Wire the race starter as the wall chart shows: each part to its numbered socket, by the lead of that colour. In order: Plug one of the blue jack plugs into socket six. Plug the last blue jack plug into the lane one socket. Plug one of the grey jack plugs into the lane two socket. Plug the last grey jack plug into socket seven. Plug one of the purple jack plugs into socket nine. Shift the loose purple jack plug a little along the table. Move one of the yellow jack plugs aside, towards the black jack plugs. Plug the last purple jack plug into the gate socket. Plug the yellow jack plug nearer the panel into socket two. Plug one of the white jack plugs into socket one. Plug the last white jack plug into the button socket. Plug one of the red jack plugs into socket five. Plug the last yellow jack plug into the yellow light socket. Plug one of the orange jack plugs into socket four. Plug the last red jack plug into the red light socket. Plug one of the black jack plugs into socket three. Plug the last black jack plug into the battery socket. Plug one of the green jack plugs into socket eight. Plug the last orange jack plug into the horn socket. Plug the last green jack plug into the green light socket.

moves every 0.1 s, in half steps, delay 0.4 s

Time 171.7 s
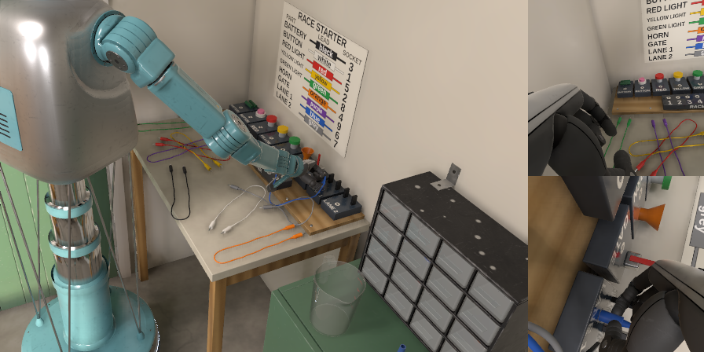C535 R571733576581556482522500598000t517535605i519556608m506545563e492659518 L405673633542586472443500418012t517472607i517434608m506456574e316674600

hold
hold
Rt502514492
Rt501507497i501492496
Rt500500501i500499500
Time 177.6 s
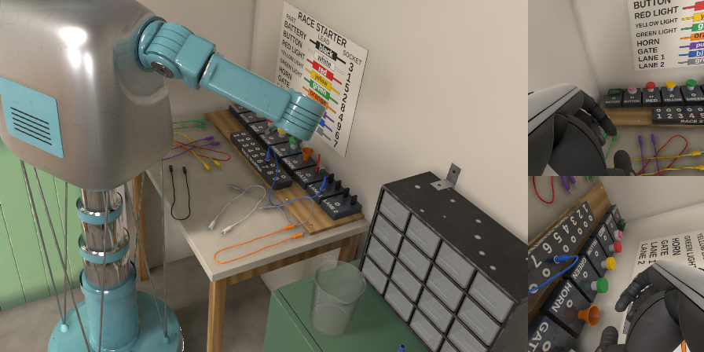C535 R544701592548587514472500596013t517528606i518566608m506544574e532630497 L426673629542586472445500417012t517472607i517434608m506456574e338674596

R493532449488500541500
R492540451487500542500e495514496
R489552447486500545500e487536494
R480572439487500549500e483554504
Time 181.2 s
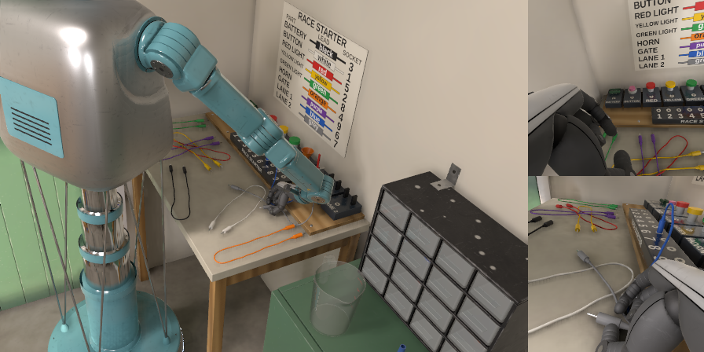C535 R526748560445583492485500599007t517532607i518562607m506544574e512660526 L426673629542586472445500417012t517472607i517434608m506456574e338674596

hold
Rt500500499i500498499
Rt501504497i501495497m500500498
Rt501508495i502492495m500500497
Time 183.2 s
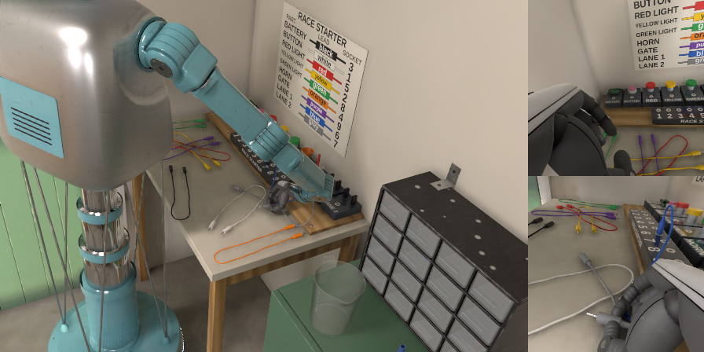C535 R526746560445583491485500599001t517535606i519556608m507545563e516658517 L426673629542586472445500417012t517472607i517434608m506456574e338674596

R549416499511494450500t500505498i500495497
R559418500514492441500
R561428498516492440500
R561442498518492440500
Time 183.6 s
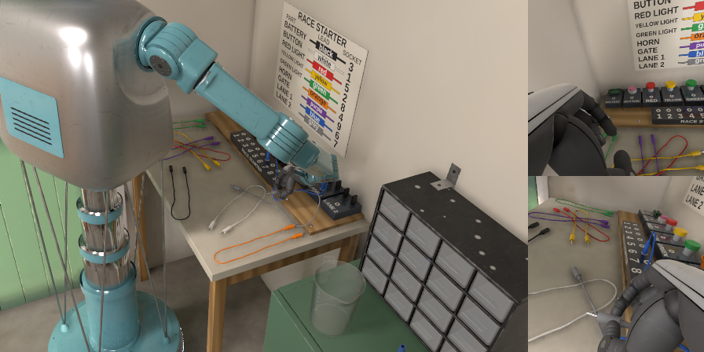C535 R532731560457590492484501599001t518535606i519556608m507545563e524646499 L426673629542586472445500417012t517472607i517434608m506456574e338674596

R564454499518490440500
R557466499517492449500
R542480499513494461500
R532490498511496469500
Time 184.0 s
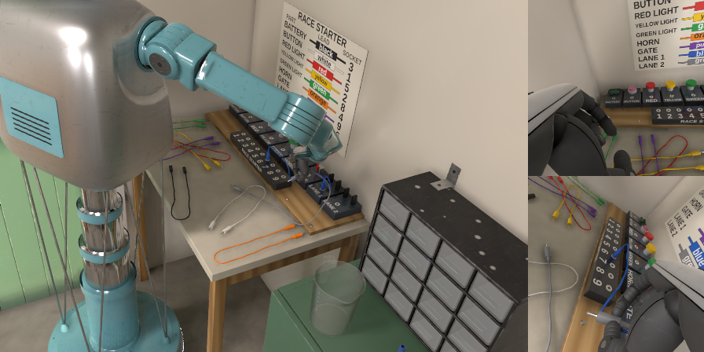C535 R547715559500600501479499598001t517535607i519556608m507545563e530627485 L426673629542586472445500417012t517472607i517434608m506456574e338674596

R529492500512496471500
R529494500511496473500
R529500500510496475500
R529504498511496473500
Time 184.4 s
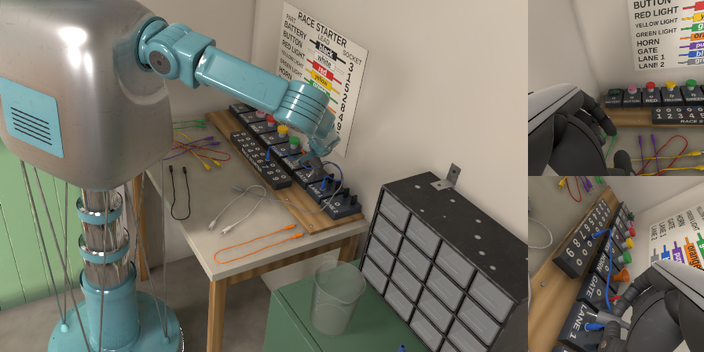C535 R559708560534593513472497596001t517535607i518556608m507545563e530618481 L426673629542586472445500417012t517472607i517434608m506456574e338674596

R531504496511496473500e467560471
R532504494511496473500t501507497i501494497e465562475
R537516498513494468500e442602480
R546536497515494461500i501493496e409650500
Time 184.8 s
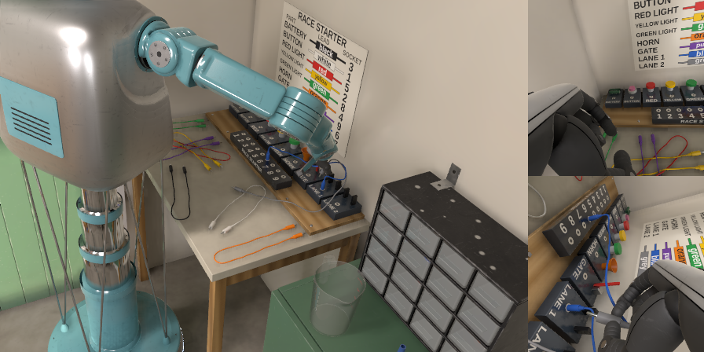C535 R566707560551583521469495595001t517535607i518556608m507545563e529620478 L426673629542586472445500417012t517472607i517434608m506456574e338674596

R544550495516496463500e399658535
R529562498511498476500t501508496e426616558
R516564502505498490500t501509496i502492495
R508548502t501508496
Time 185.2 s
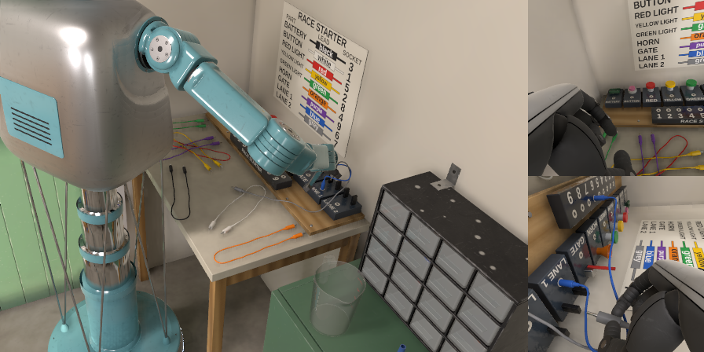C535 R574709560567568531463493593001t517535607i518556608m507545563e519637472 L426673629542586472445500417012t517472607i517434608m506456574e338674596

R503530501499500498500t501505498i501495497
R500514500
hold
hold
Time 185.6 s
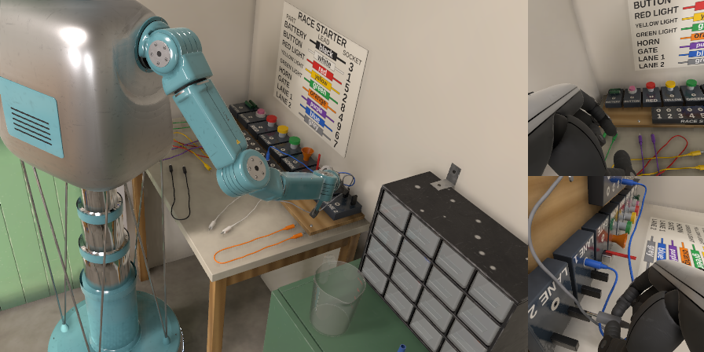C535 R580721559575555537460492591001t517535607i519556609m507545563e504662483 L426673629542586472445500417012t517472607i517434608m506456574e338674596

hold
hold
hold
hold
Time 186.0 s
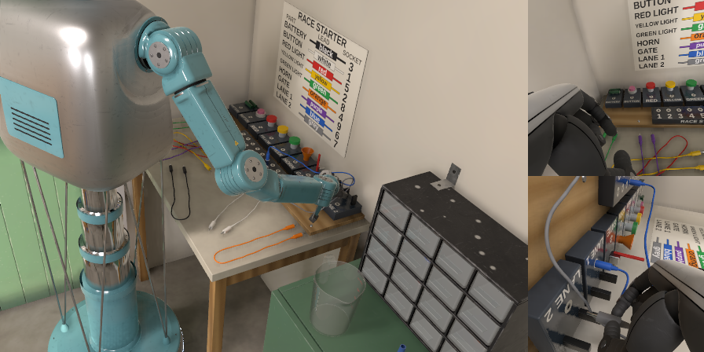C535 R581724559575555537460493592001t517535607i519556608m507545563e503665486 L426673629542586472445500417012t517472607i517434608m506456574e338674596

hold
R500504500t501506497i501494497
R497506499498500501500
R497510499
R499514498498500501500
R500516500
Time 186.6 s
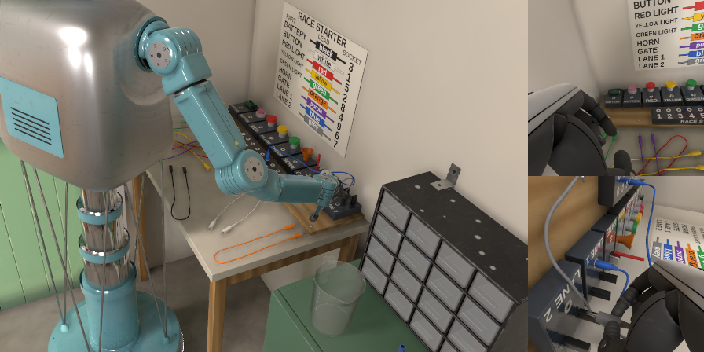C535 R581724559575555537461493592001t517535607i518556608m507545563e503665486 L426673629542586472445500417012t517472607i517434608m506456574e338674596

R498514501
R499512498
R500508500
R500508500
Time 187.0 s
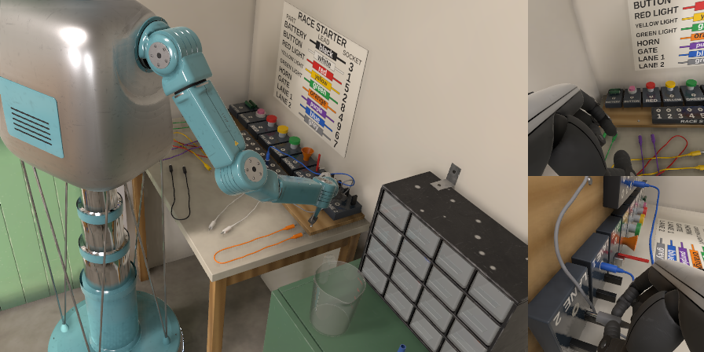C535 R580726559575556536461494592001t518535607i518556608m507545563e502665487 L426673629542586472445500417012t517472607i517434608m506456574e338674596

R500508500
R500508500
R499508498
R499510498
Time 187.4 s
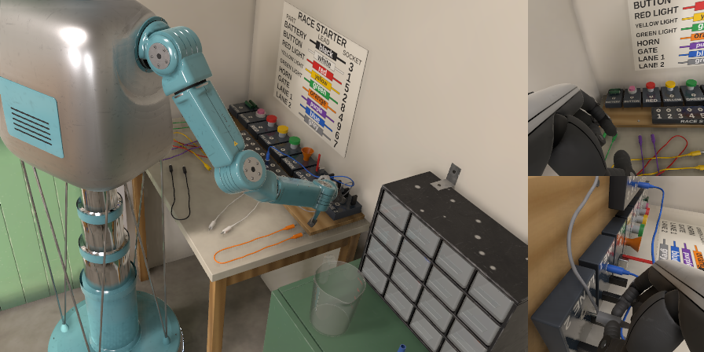C535 R580729559575556536460494592001t518535607i518556608m507545563e502666489 L426673629542586472445500417012t517472607i517434608m506456574e338674596

R500512500t501507497i501493496
Rt502508496i502492495
Rt502510495i502491494
Rt502511495i502490494
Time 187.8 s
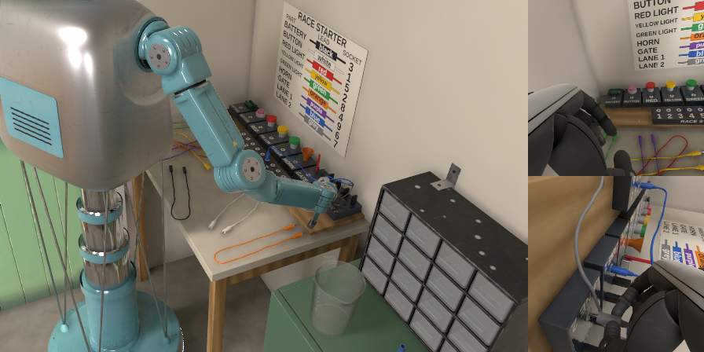C535 R580730559575556536460494592001t517535607i518556609m507545563e502667491 L426673629542586472445500417012t517472607i517434608m506456574e338674596

Rt502512494i502489493
Rt502513493i503488492
Rt502515492i503486491
R499508498t502516491i503485490
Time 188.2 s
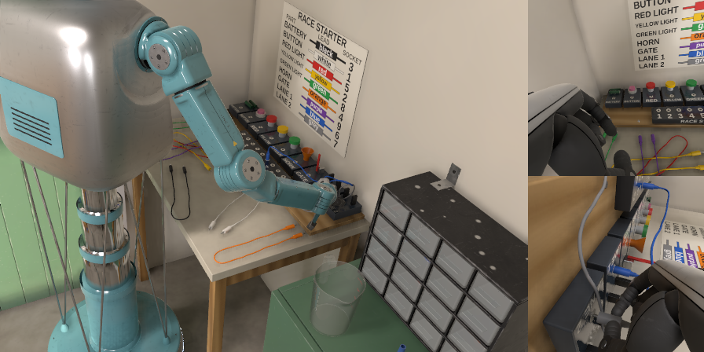C535 R580731559575556536461494592001t517535606i519556608m507545563e502667492 L426673629542586472445500417012t517472607i517434608m506456574e338674596

R497512499
R496516498
R496520498t503516491
R496522498
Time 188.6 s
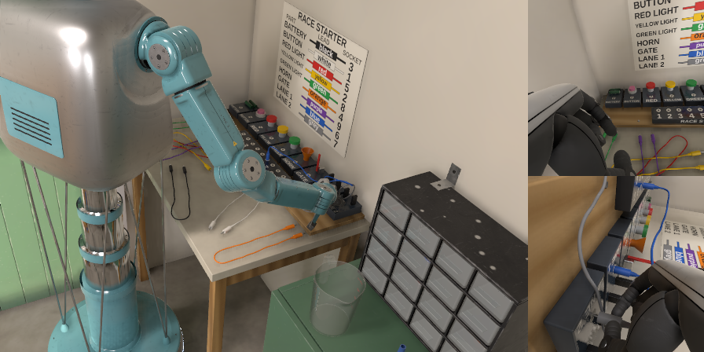C535 R580731559575556536461494592001t517535606i519556608m507545563e502667492 L426673629542586472445500417012t517472607i517434608m506456574e338674596

R495522496
R495524496
R495522496
R495520496
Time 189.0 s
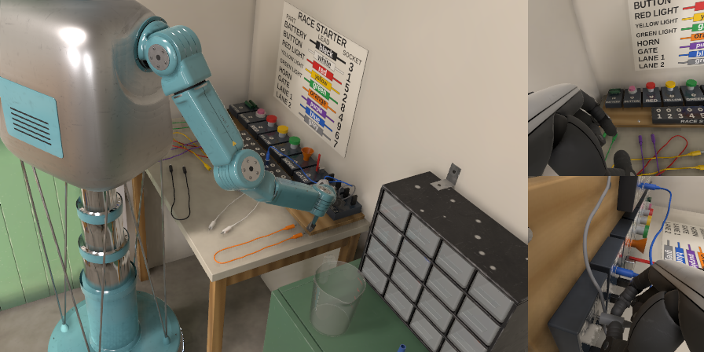C535 R580733559575555536461493592000t515536606i519556609m507545563e501668494 L426673629542586472445500417012t517472607i517434608m506456574e338674596

R496516498
R499506498
R500496500
R500494500
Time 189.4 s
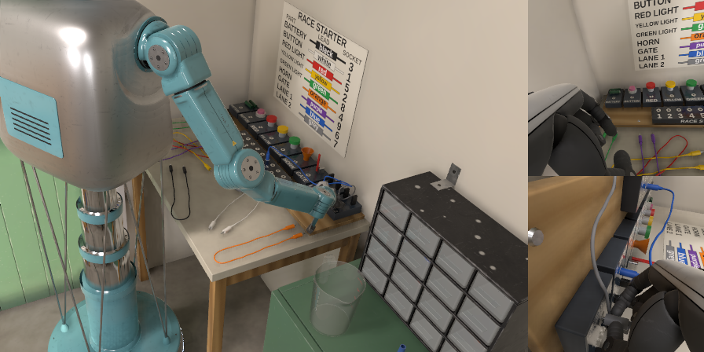C535 R580734559575555536460493592000t514536606i519556609m507545563e501668495 L426673629542586472445500417012t517472607i517434608m506456574e338674596

R500496500t504514492i502485490
Rt503510495i501489493
Rt503508497i501491495
hold
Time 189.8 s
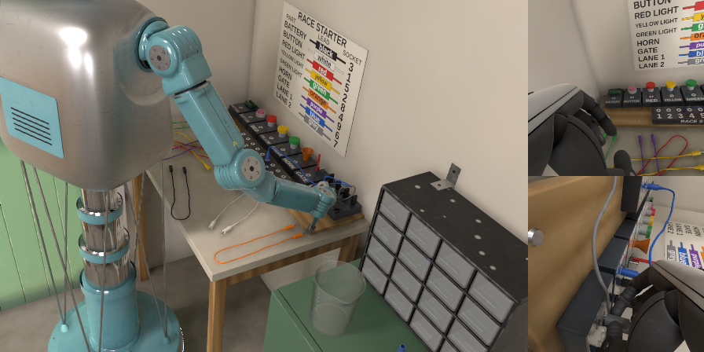C535 R580734559575556536461494592000t516536606i519556609m507545563e502668495 L426673629542586472445500417012t517472607i517434608m506456574e338674596

hold
Rt502508496
R497500499
hold
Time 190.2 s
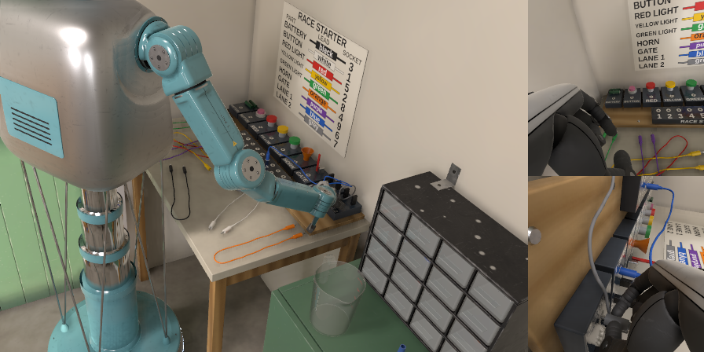C535 R580734559575556536461494592000t516535606i519556609m507545563e501668494 L426673629542586472445500417012t517472607i517434608m506456574e338674596

hold
hold
hold
Rt502510495i501490493
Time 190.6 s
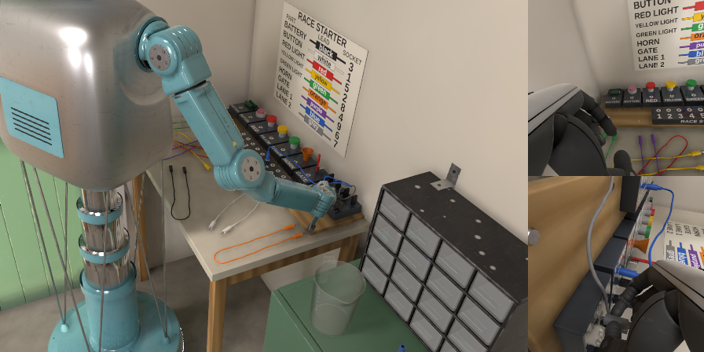C535 R580734559575556536461494592000t516535606i519556609m507545563e501668494 L426673629542586472445500417012t517472607i517434608m506456574e338674596

hold
Rt503507496i502494495m500499503
Rt502499500i500502498m500499506
Rt501494501i499508499m500498508
Rt501493501i499509499m500499508
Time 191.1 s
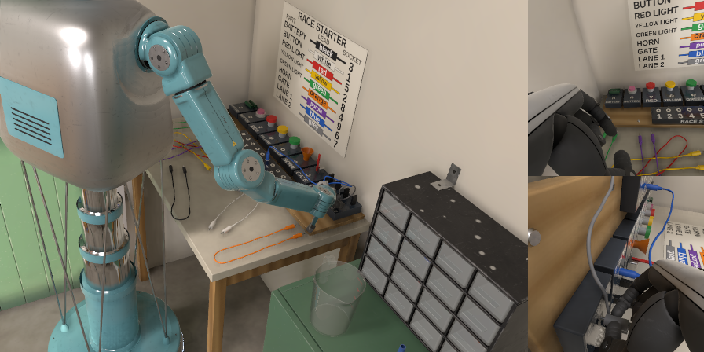C535 R580734559575556536461494592000t516535606i518556609m507545563e501668494 L426673629542586472445500417012t517472607i517434608m506456574e338674596

Ri499507500m500499504
Ri500502500m500500502
Rt500500499m500501502
R501498502499500498500
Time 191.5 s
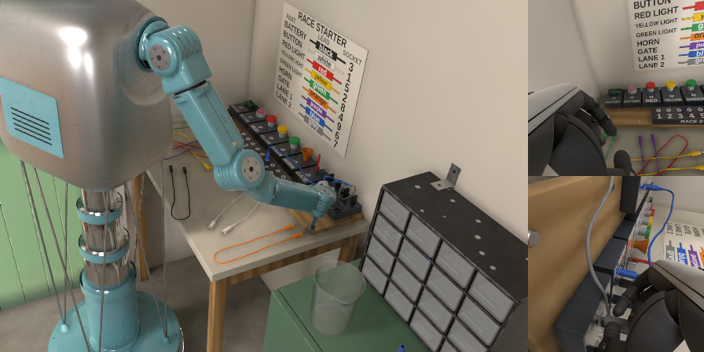C535 R580734559575556536460494592005t517532607i518561608m507543570e501668494 L426673629542586472445500417012t517472607i517434608m506456574e338674596

R507490503493500497500
R508482505488500496500
R506486506
R501494502
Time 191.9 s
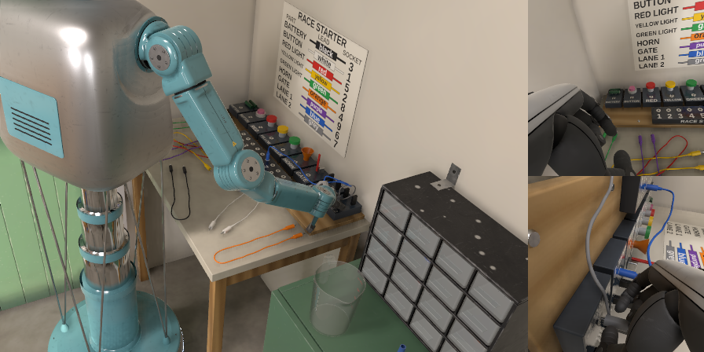C535 R580734559575556536461494592011t517529607i518565608m507543574e501668494 L426673629542586472445500417012t517472607i517434608m506456574e338674596

Re504496495
Rt500502500i500497500
R500500500499500498500t500505500i500495500
hold
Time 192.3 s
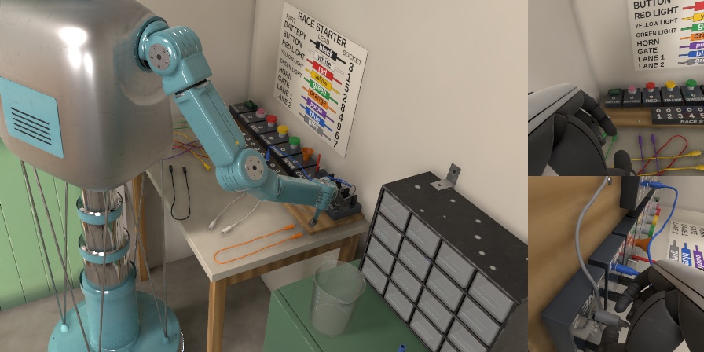C535 R581731560576556533460500592011t517529606i518565608m507544574e503666491 L426673629542586472445500417012t517472607i517434608m506456574e338674596

Ri500495500
Rt500498500i500495500
Rt500497500i500495500
Rt500497500i500495500
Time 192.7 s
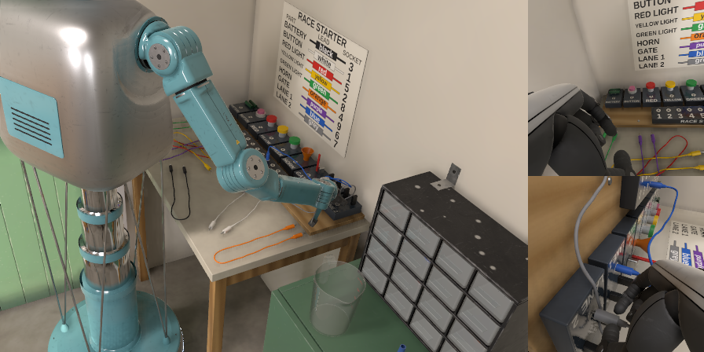C535 R581731560576556533461500592006t517532606i518562608m507544574e503666490 L426673629542586472445500417012t517472607i517434608m506456574e338674596

Rt501503499i501497498m500500499
Rt501511496i502492495m500500497
Rt502517493i503488492
R500502500t502516492i503487492m500500497
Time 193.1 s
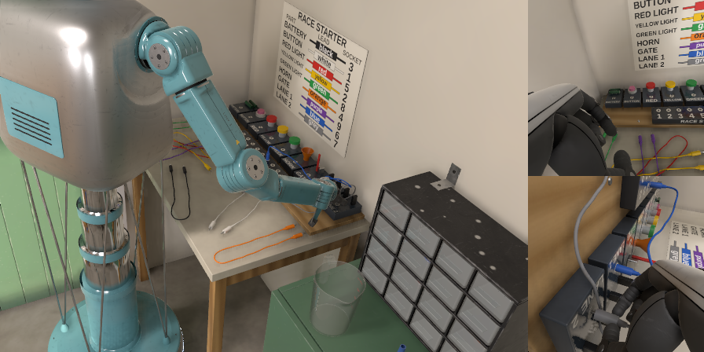C535 R581731560576556533460500592004t517531606i518556608m507544574e503666490 L426673629542586472445500417012t517472607i517434608m506456574e338674596

R499506498i503486491m500500497
R496512498t502515492m500500497
R496518498t502515492i503485491m500500497
R496522498m500500497
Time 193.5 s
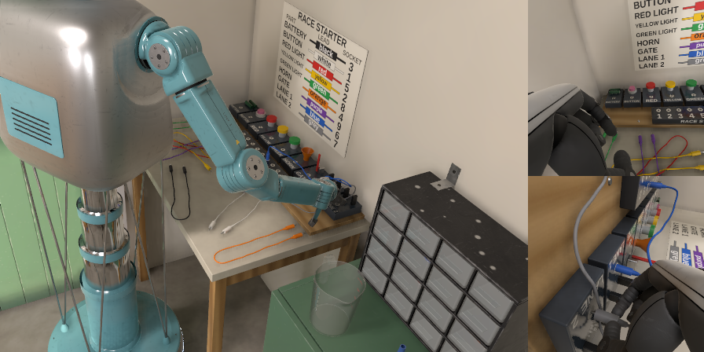C535 R581731560576556533460500592000t518534606i519555607m507544572e503666490 L426673629542586472445500417012t517472607i517434608m506456574e338674596

R495524496
R495528496m500500497
R495530496
R494530494
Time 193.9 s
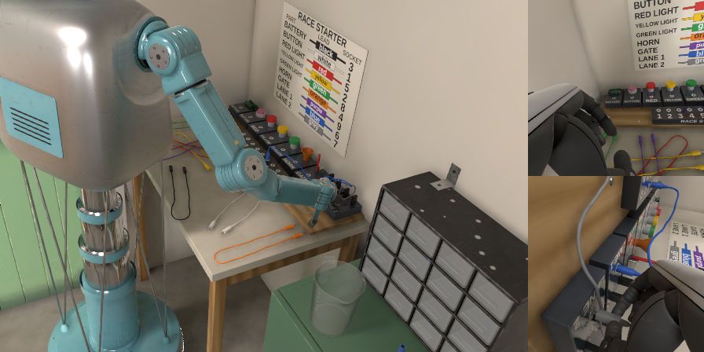C535 R581731560577555533460500592000t516535606i519555608m507544568e503667492 L426673629542586472445500417012t517472607i517434608m506456574e338674596

Rm500501498
R495526496
R498518497
R501510497
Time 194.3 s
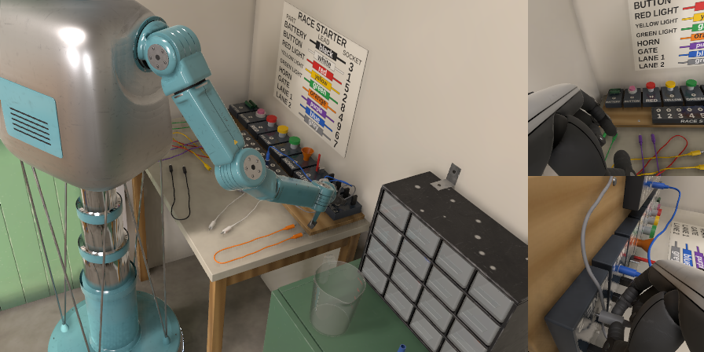C535 R581732560577555533461500592000t514535605i519555608m507544565e502667493 L426673629542586472445500417012t517472607i517434608m506456574e338674596

R501508497
hold
R499510498
hold
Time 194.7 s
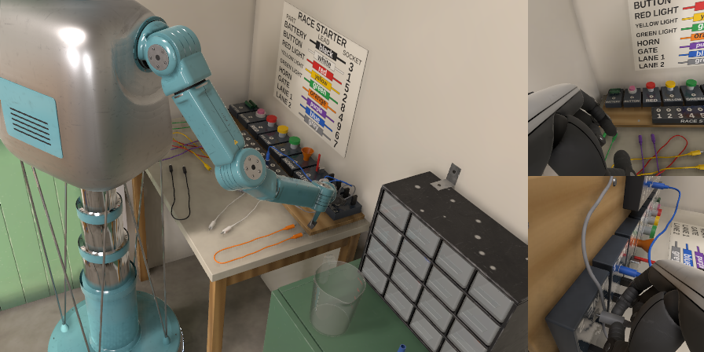C535 R581732560576556533460500592000t513536605i519555608m507545563e503667493 L426673629542586472445500417012t517472607i517434608m506456574e338674596

R499510498
R499504498
R499500498
R499500498t504510496i502490494m500500502
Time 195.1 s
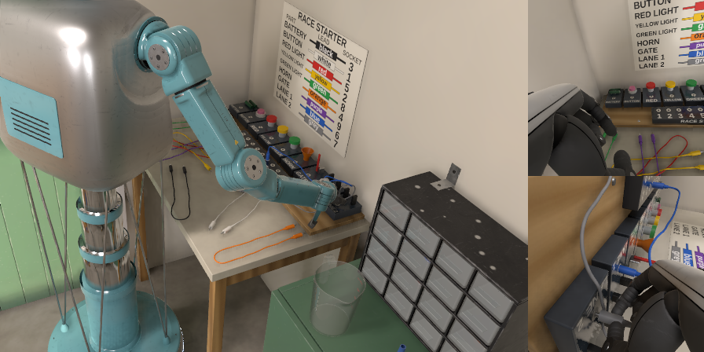C535 R581732560576556533461500592000t514535605i519555608m507545563e503667492 L426673629542586472445500417012t517472607i517434608m506456574e338674596

R499500498500500500500t503501499i500501498m500499507
Rt502495502i498508499m500499507
Rt501494502i496509499m499500506
Rt501493503i497508500m499500506
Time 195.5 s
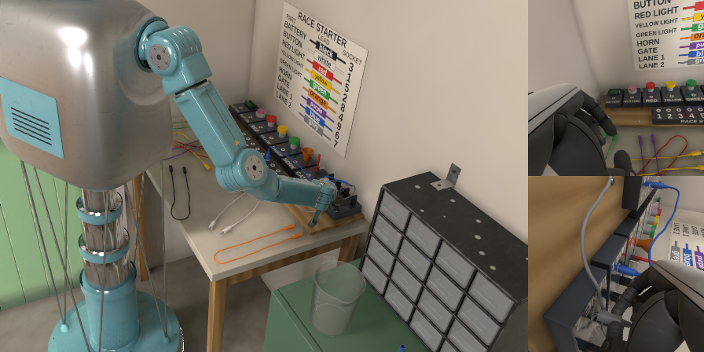C535 R581732560576556533460500592000t515535605i519555608m507545563e503667492 L426673629542586472445500417012t517472607i517434608m506456574e338674596

Rt500497500i498503500m500500504
Rm500500502
Ri500499500
R501498502t500501499
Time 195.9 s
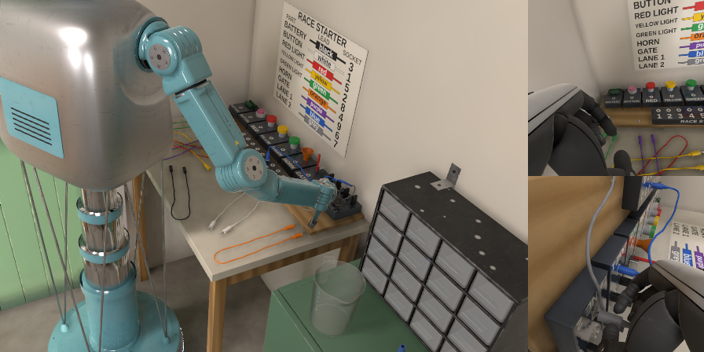C535 R581732559576556533460500592009t517530607i518564608m506544571e502667491 L426673629542586472445500417012t517472607i517434608m506456574e338674596

R501494502t500504499i500497500
Rt500505500i501495500
Rt500504500i501495500
Ri500495500
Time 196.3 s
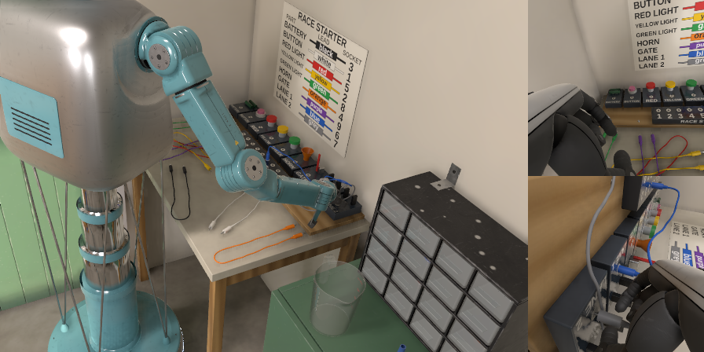C535 R581732560576556533461500592012t517528607i517566608m506544574e502667491 L426673629542586472445500417012t517472607i517434608m506456574e338674596

Rt500497500i500495500
Ri500495500
Ri501495500
Ri501495500
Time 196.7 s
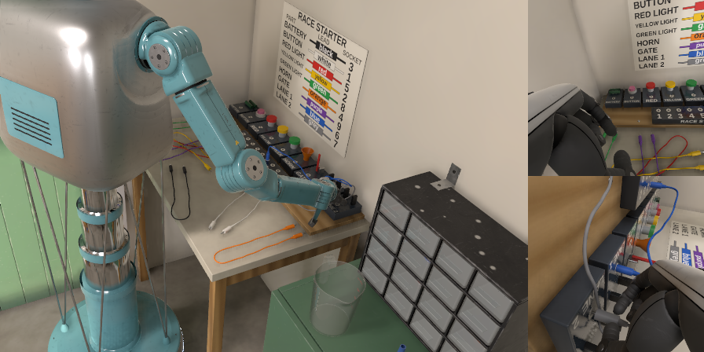C535 R581731560576556533461500592005t517533607i518561608m506544574e503666491 L426673629542586472445500417012t517472607i517434608m506456574e338674596

Ri501495500
Rt501506498i501495497m500500499
Rt501513495i502490493m500500497
R502500499t502518491i503486489
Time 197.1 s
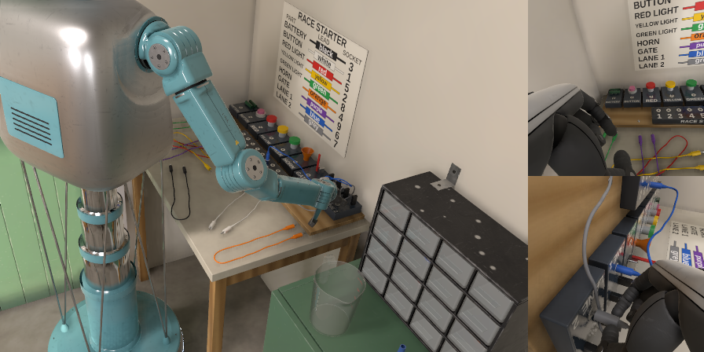C535 R581731560576556533460500592005t517530607i519555608m506544574e503666491 L426673629542586472445500417012t517472607i517434608m506456574e338674596

Ri503485490m500500497
R499506498t502516492m500500497
R496510498m500500497
R495516496i503484489m500500497
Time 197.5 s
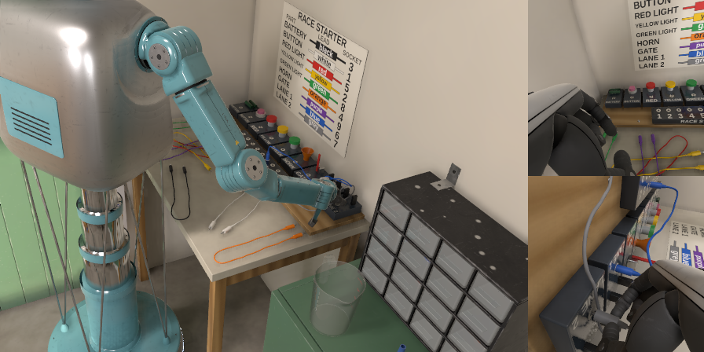C535 R581731560576556533461500592001t518533606i519553608m506544572e503666491 L426673629542586472445500417012t517472607i517434608m506456574e338674596

R495522496
R497524495i503483489m500500497
R497526495
R497528495m500500497
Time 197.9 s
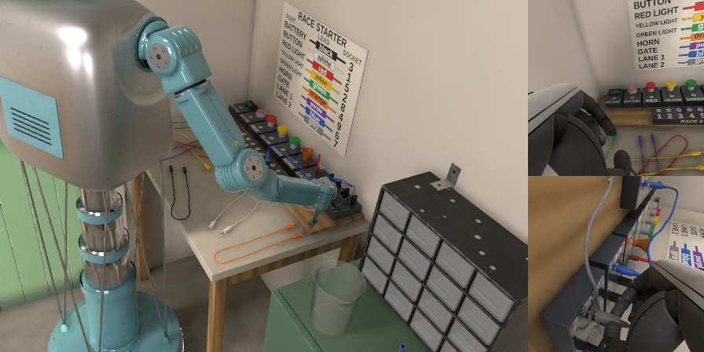C535 R581731560576555533460500592000t517534606i519554609m506544568e502667491 L426673629542586472445500417012t517472607i517434608m506456574e338674596

R495528496
hold
Rm500501499
R499514498
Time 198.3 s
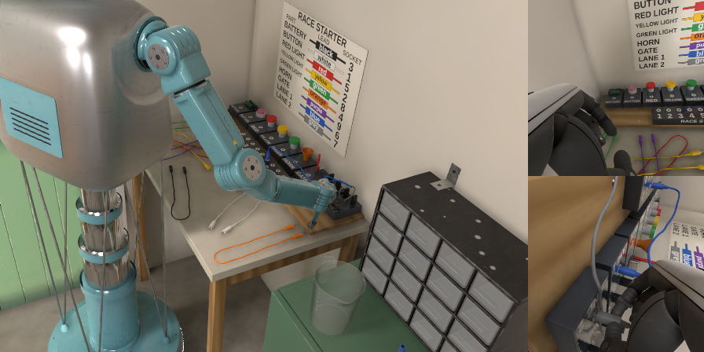C535 R580733560576555533460500592000t516534606i519554609m506544565e502667493 L426673629542586472445500417012t517472607i517434608m506456574e338674596

R502506499
R502504499
hold
hold
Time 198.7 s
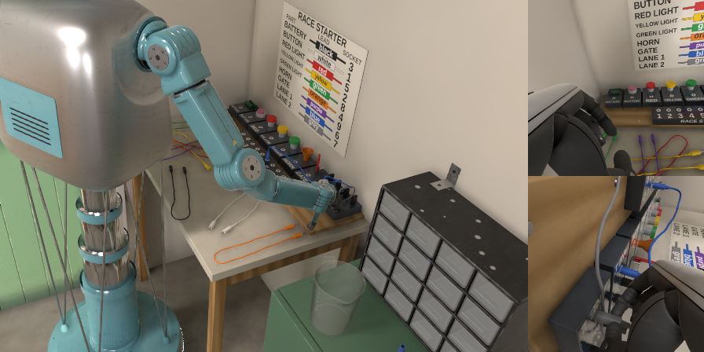C535 R580733560576555533461499592000t516534606i519554609m506544563e502668494 L426673629542586472445500417012t517472607i517434608m506456574e338674596

R500500500
hold
hold
hold
R500500500
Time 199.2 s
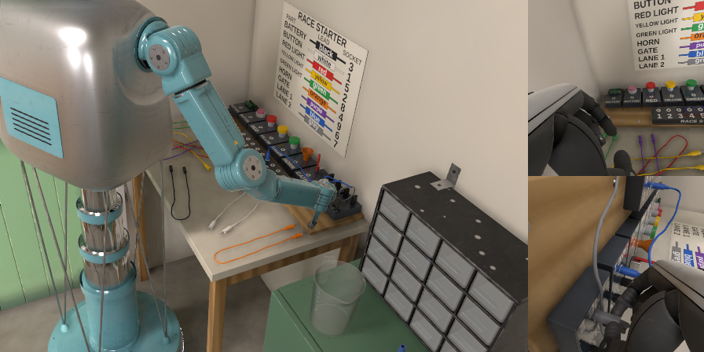C535 R581733560576556533460500592000t517534606i519554609m506545563e502667493 L426673629542586472445500417012t517472607i517434608m506456574e338674596

hold
Rt502516491
hold
hold
Rt502514493i503486490m500500501
